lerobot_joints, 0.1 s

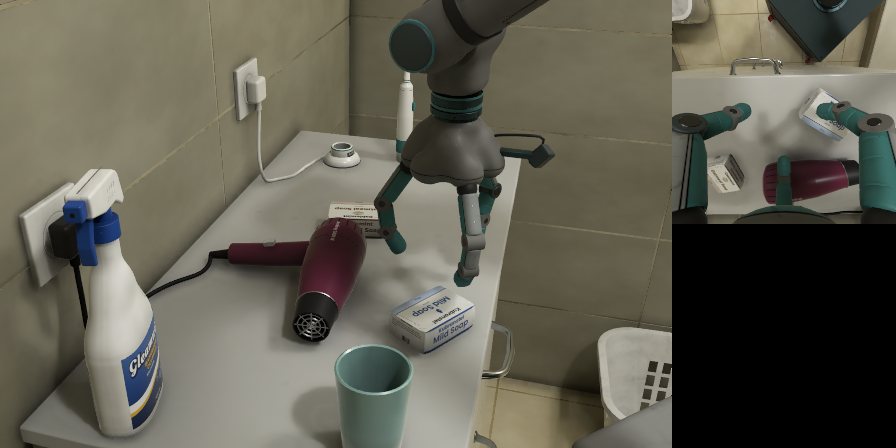R joints -25 -1 21 107 0 53 -79, 462 128 72, 0 -1 -100, -24 97 -1, 102, tips 0 -61 179, 53 30 179, -52 30 179. Camera -183 636 538, 78 -42 -47, -48 -88 0
{"j1.pos": -24.8, "j2.pos": -1.4, "j3.pos": 20.5, "j4.pos": 107.4, "j5.pos": -0.5, "j6.pos": 53.5, "j7.pos": -78.7, "grip.pos": 55, "thumb_x.pos": 0.0, "thumb_y.pos": -61.2, "thumb_z.pos": 179.1, "index_x.pos": 52.9, "index_y.pos": 30.4, "index_z.pos": 178.8, "middle_x.pos": -52.4, "middle_y.pos": 30.1, "middle_z.pos": 178.7}

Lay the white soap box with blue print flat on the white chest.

{"j1.pos": -29.5, "j2.pos": -4.8, "j3.pos": 20.5, "j4.pos": 110.4, "j5.pos": -0.4, "j6.pos": 53.9, "j7.pos": -73.1, "grip.pos": 56, "thumb_x.pos": 0.0, "thumb_y.pos": -61.5, "thumb_z.pos": 179.1, "index_x.pos": 53.5, "index_y.pos": 30.9, "index_z.pos": 178.7, "middle_x.pos": -52.7, "middle_y.pos": 30.4, "middle_z.pos": 178.7}
